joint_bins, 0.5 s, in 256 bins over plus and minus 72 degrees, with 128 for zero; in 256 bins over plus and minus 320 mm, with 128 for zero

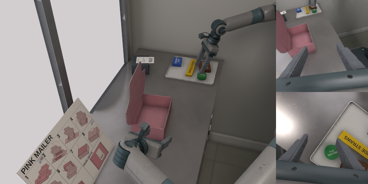R joints 25 83 -42 115 76 -59 2, 502 -482 118, 29 16 -94, 48 -88 0, 79. L joints 64 65 -74 100 138 -64 -81, 530 231 246, -12 -86 -49, -99 14 0, 80. Torso joints 782. Base. Camera 304 962 1051, 30 -73 -61, -93 -35 -4

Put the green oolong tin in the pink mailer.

122 128 125 115 136 136 105 157 128 128 128 128 128 128 128 160 128 128 128 128
